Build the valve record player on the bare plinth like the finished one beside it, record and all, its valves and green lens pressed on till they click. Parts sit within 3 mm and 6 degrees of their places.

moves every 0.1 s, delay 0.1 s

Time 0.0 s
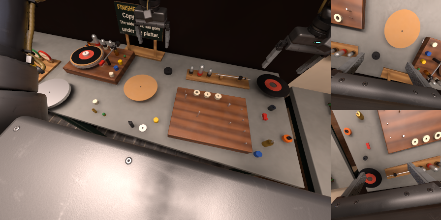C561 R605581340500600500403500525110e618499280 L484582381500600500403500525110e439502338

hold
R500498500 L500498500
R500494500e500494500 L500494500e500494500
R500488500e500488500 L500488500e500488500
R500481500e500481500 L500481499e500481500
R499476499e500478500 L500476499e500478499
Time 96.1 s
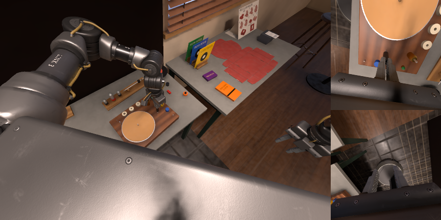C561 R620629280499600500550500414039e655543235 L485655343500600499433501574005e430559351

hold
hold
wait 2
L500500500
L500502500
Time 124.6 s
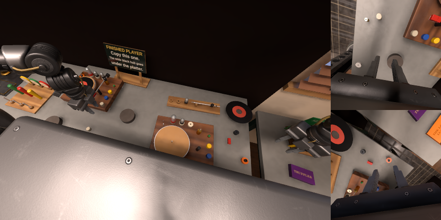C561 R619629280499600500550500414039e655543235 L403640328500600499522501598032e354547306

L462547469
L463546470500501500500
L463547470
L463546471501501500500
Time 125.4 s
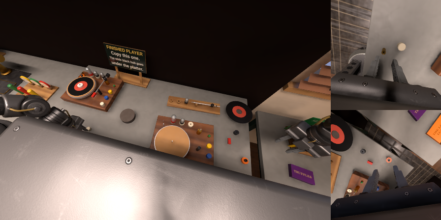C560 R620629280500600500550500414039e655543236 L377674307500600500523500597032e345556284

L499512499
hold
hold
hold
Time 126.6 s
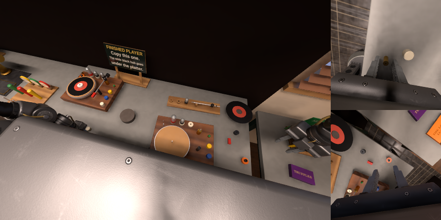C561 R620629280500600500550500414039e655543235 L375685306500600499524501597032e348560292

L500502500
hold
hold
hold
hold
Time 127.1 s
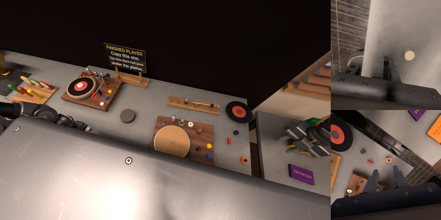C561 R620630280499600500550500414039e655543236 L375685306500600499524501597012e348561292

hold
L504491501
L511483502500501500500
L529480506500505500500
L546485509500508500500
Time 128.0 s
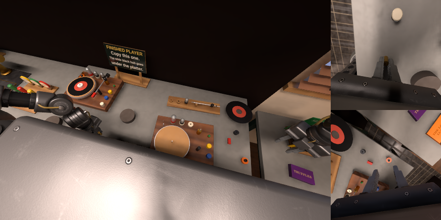C561 R620629280500600500550500414039e655543235 L401676311500600500538500592012e353564301

L570488514500512500500e554516563
L569488513500511500500
L570487513500512500500
L569488513499512500500
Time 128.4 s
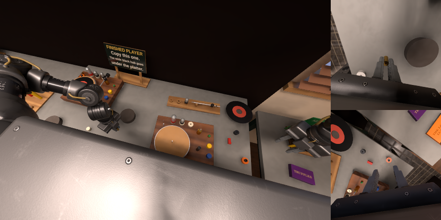C561 R620629280500600500550500414039e655543235 L428672316500600500552500585012e372570324

L569488513499512500500
L570488514500511500500e579497539
L570488513500512500500e583489533
L569487514500512500500e577486525
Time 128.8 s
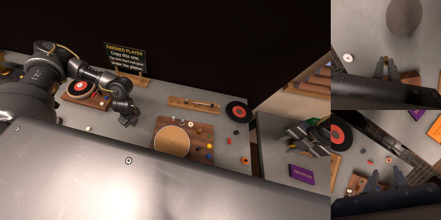C561 R620629280500600500550500414039e655543235 L455667321500600500565500576012e400572342

L569487514500512500500e573487517
L568488513500511500500
L562490512501511500500
L555492510501509499500
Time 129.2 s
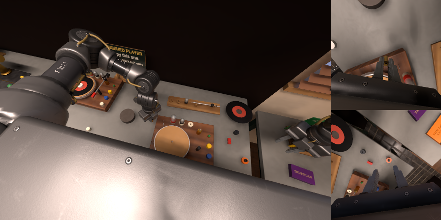C561 R619629280500600500550500414039e655543235 L481662327499600499576501565012e429567350

L536501507500506499500
L520510504500503499500
hold
L500505501
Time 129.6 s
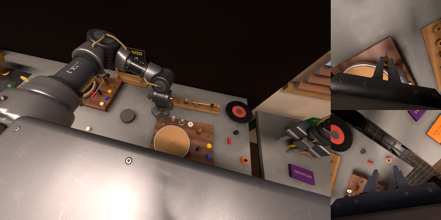C561 R619629280499600500550500414039e655543236 L494664329500600500581500559012e443567349

hold
hold
hold
L500501499500500501500
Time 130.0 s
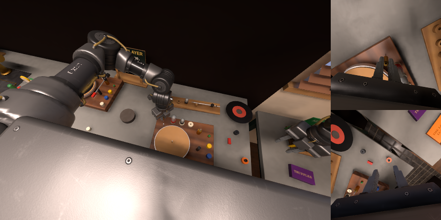C561 R620629280500600500550500414039e655543235 L494664329500600500581500559012e443568349

L500503499
L500504498
L500505499
L500506499
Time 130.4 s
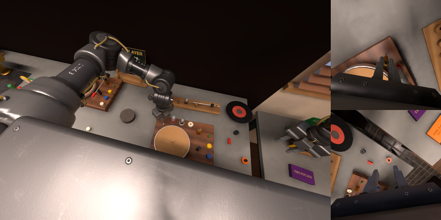C561 R620629280499600500550500414039e655543235 L494665329499600500581501559012e444569349

L500506500
L500506500
L500505500
L500506500
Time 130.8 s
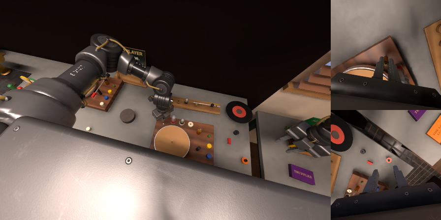C561 R620629280499600500550500414039e655543235 L494668329499600500581501559012e444570349

L500505500
L500506500
L500505500
L500506500
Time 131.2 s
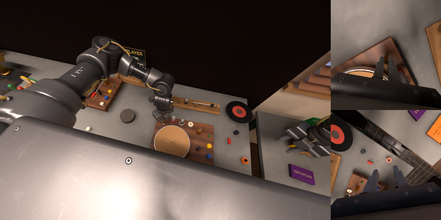C561 R620629280499600500550500414039e655543235 L494670329499600500581501559012e444572348

L500506500
L499506500
L500505500
L500504500
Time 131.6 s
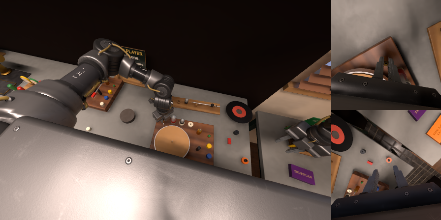C561 R620629280499600500550500414039e655543235 L494672329499600500581501559012e444574348

hold
hold
R500506509500500500468 L500501500500500500514
R501512520500501500500 L500499500
R502521534 L499491500
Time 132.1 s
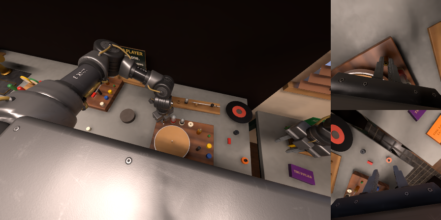C560 R620630281499600500550500413035e655543236 L494673329499600500581501559012e445574348

R502527545500502500500 L495480501e495482505
R502533554 L482471502500497500500
R502535558500502500500 L466466502500493500500
R502537560501502500500e480515554 L450467503500490500500
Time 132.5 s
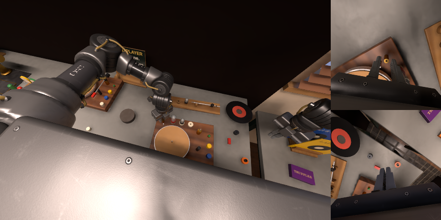C561 R620640296499600499548500413004e651546251 L492666329499600500580500560026e442569349

R502536561501502500500 L441470503500488500500
R502536561501502499500 L436473503499487500500
R502537561501502499500 L435473503499487500500
R503537561501503499500 L436473504499487500500e429473483
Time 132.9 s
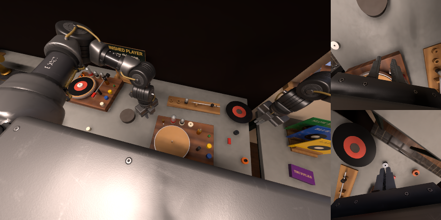C561 R622654319499600499546499411004e643553272 L471654330500600500570500571026e420560350

R504536559 L436473504500487500500
R503534554501502500500 L436473504500487500500
R502531545 L436473503500488501500
R501526529 L436473503499488501500
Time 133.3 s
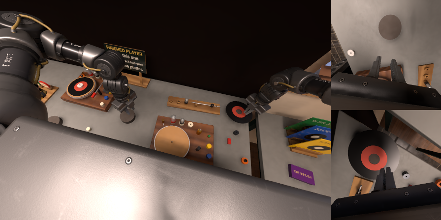C561 R623668342499600499544499410004e626564291 L446644332500600500557500582026e392551341

R501521514501501499500 L438473503500488500500e440478451
R502513503 L443475503500488500500e448480451
R501505501 L452478502500490500500e460487456
L465484502500492501500
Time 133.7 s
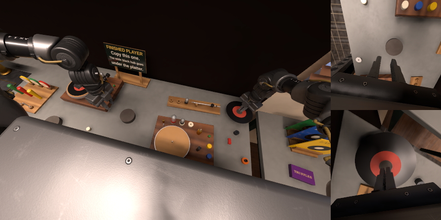C561 R623676349499600499542499409004e615573298 L423634333500600500543500590026e368542322

L476490501500495501500
L487495502
hold
hold
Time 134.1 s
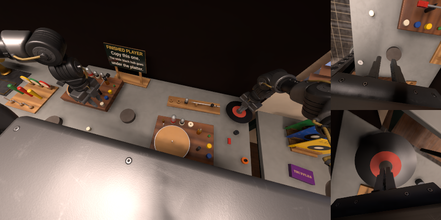C561 R623677350500600500542500409004e615573298 L412629334500600500536500593026e359542312

hold
hold
R501506500
R502511500
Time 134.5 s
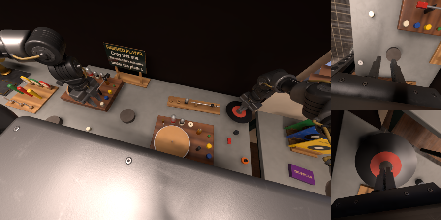C561 R623677350500600500542500409004e615573299 L411629334500600500536500593026e359542312

R502514499
R502510499
R500507499
R500504500 L500500499
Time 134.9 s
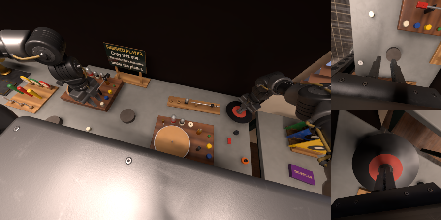C561 R624681349500600499542500409004e612577299 L411629334500600500536500593026e359542312

R500503500
R500502500500500500518
hold
hold
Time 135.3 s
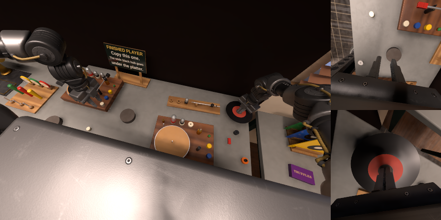C560 R624682350500600500542500409004e612578299 L412629334500600500536500593026e359542313

R500501500
hold
hold
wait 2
R500491500
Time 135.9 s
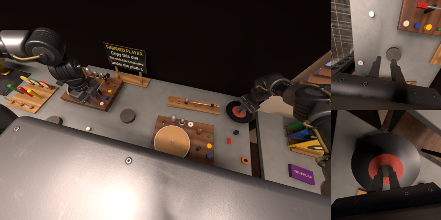C561 R624682350500600500542500409016e612578299 L411629334500600500536500593026e359542312

R499479499
R494462497
R484453492500499500500e529458489
R468453485500496500500
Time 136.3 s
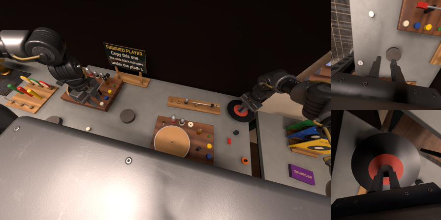C561 R623675349500600500542500409016e616572297 L411629334500600500536500593026e359542312

R454462477500493500500
R443475472499491501500
R439485471499491501500
R436492470499491501500
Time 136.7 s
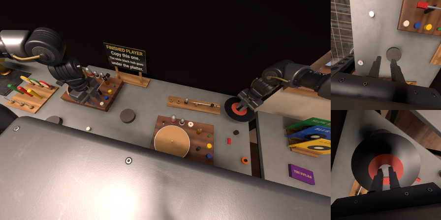C560 R608660342500600500549500413016e626559293 L411629334500600500536500593026e359542313

R437494470500492500500
R436494469500492500500e484500514
R436493470500491500500e480499517
R435493469499491501500e472500522
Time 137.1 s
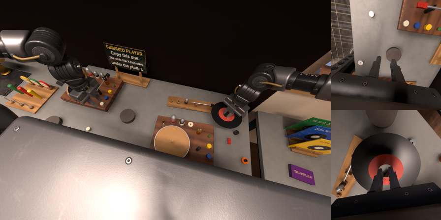C561 R584657331500600500558500419016e623558295 L411629334500600500536500593026e359542312

R436493470499491501500
R436493470499492500500
R437493470500492500500e454501527
R436493469499492500500e445493529
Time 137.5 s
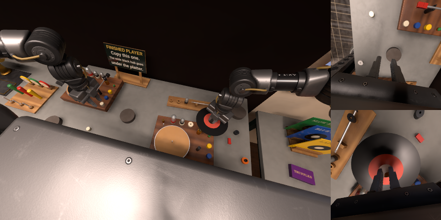C561 R559654319500600500568500426016e611558304 L411629334500600500536500593026e359542312

R437493470499491500500e441492527
R437493470499491500500e436496523
R437494470500491501500e431493519
R437495470500492501500e424488515
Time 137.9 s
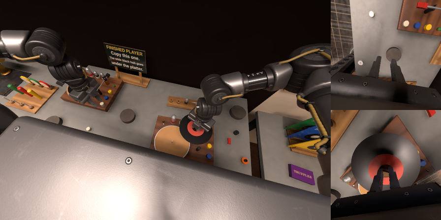C561 R535652308500600499576499434016e589557314 L411629334500600500536500593026e359542312

R441500471500492500500
R450512475500493500500
R464525482500495500500
R481530490e481534496
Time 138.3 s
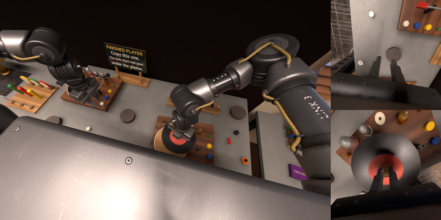C561 R512652297500600500582500443016e562556319 L412629334500600500536500593026e359542312

R493525496
R500514500
R501505500
hold
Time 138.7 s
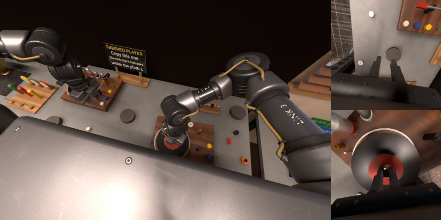C561 R506662294500600499583500444016e556566317 L411629334500600500536500593026e359542312

hold
hold
hold
hold
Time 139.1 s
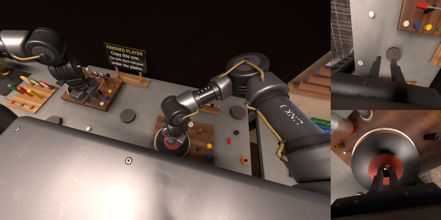C561 R507662294500600500583500444016e557566317 L412629334500600500536500593026e359542312

R500502501
R499504501
R499505501
R499505500
